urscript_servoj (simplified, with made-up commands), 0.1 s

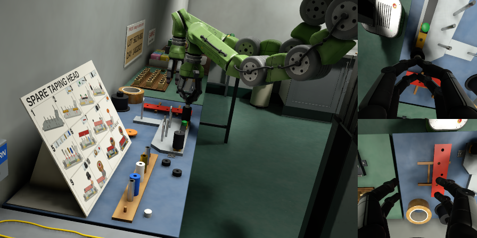R joints 17 15 56 38 126 140 19, 568 -350 131, 0 0 -100, 0 100 0, 77, tips 18 -46 147, 18 47 147, -18 46 147, -18 -46 147. L joints -43 33 22 52 128 137 6, 487 -174 102, 1 0 -100, 97 26 1, 0, tips 19 5 146, 18 -9 146, -18 -6 146, -18 6 147. Torso joints 775. Base. Camera 416 1180 525, 7 -93 -35, -98 -12 13
right: servoj([0.3023, 0.2591, 0.9770, 0.6587, 2.1986, 2.4399, 0.3277])
right: rq_move(100)
right: set_thumb([0.018, -0.046, 0.147])
right: set_index([0.018, 0.047, 0.147])
right: set_middle([-0.018, 0.046, 0.147])
right: set_ring([-0.018, -0.046, 0.147])
left: servoj([-0.7425, 0.5835, 0.3825, 0.9080, 2.2292, 2.3929, 0.0994])
left: rq_move(255)
left: set_thumb([0.019, 0.005, 0.146])
left: set_index([0.018, -0.009, 0.146])
left: set_middle([-0.018, -0.006, 0.146])
left: set_ring([-0.018, 0.006, 0.147])
set_torso([0.775])
set_base([0.000, 0.000, 0.0000])

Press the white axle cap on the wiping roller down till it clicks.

right: servoj([0.3028, 0.2705, 0.9711, 0.6514, 2.1993, 2.4396, 0.3277])
right: set_index([0.018, 0.047, 0.146])
left: servoj([-0.7370, 0.5659, 0.3753, 0.9235, 2.2504, 2.3760, 0.1049])
left: set_thumb([0.019, -0.001, 0.144])
left: set_index([0.018, 0.004, 0.143])
left: set_middle([-0.018, 0.002, 0.143])
left: set_ring([-0.018, -0.003, 0.143])
set_torso([0.774])
set_base([0.000, 0.000, -0.0003])
